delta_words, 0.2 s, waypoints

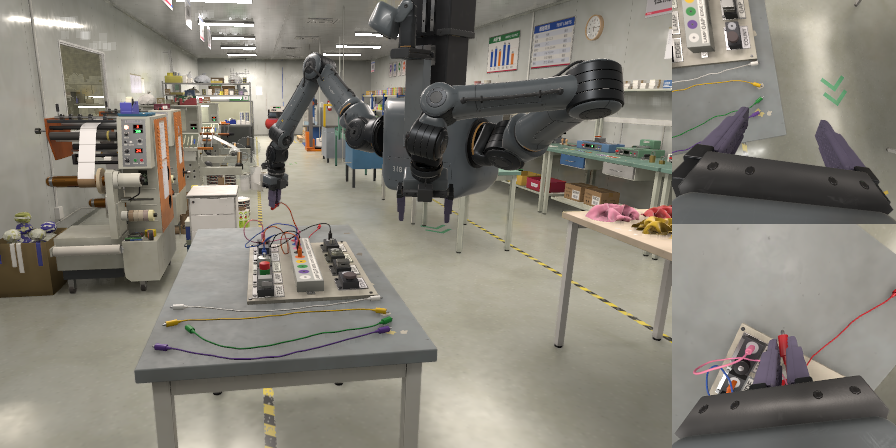R -247 417 1992, -10 98 17, 67 -6 74, 13. L 208 267 1158, 9 87 49, 98 0 -18, 94. Base. Camera 1408, 0 24 97, 100 -1 0

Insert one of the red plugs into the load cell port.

R right 41 up 13 near 34 tipnear 6 ccw 1 tipright 7 close 13 L right 0 B500500500
